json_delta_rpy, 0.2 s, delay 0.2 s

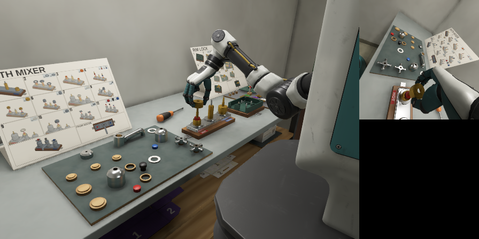R 540 -343 128, 0 0 -100, 45 89 0, 33, tips 15 22 124, 24 70 126, 6 70 125, -10 42 56, -22 42 51. Base. Camera 6 358 434, 61 -69 -39, -74 -67 2

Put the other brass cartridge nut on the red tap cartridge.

{"arm": {"position": {"x": 0.1, "y": -0.5, "z": -13.5}, "grip": 0.19}}
